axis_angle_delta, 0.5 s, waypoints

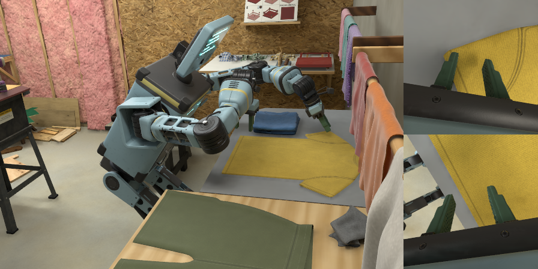R 418 -68 948, -5 17 -98, 98 -20 -8, 50. L 732 156 880, 50 2 -86, 4 -100 0, 38. Base. Camera 757 -1479 1512, -32 87 -38, 95 32 -7

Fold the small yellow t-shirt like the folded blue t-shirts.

right position: -1.6 8.6 -2.0; rotation: -0.54 -0.22 0.81 11.8; gripper: 4.3
left position: 0.0 0.0 0.0
base: 0.0 0.0 0.0
